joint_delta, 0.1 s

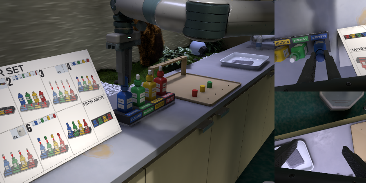R joints 116 52 -91 119 -67 99 -103, 481 -260 309, 0 0 -100, 14 99 0, 128. L joints 115 87 -110 93 -88 94 -160, 464 663 156, 0 -1 -100, -24 97 -1, 23. Torso joints 615. Base. Camera -354 1265 458, 74 -60 -32, -63 -78 1

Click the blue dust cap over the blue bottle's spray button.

R500499500499500500500500 L493501496500499489499477 B500500500
